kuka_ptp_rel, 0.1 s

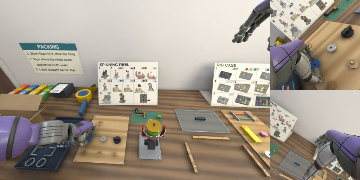R joints 137 58 -65 87 -100 100 -153, 530 -325 458, 0 0 -100, 100 0 0, 96, tips 15 -12 123, 21 106 124, 4 106 125, -13 107 122. L joints 113 70 -119 119 33 -38 65, 464 250 13, 0 0 -100, -97 25 0, 20, tips 17 -23 107, 17 -71 108, 6 -44 75, -10 -40 66. Torso joints 416. Base. Head 3 34. Camera 180 4 515, 82 4 -56, 5 -100 0

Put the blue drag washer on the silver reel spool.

L: GRIP(19.3)
L: SET_thumb({thumb_x -0.6, thumb_y 3.4, thumb_z 0.1})
L: SET_middle({middle_x -0.8, middle_y 0.0, middle_z -1.1})
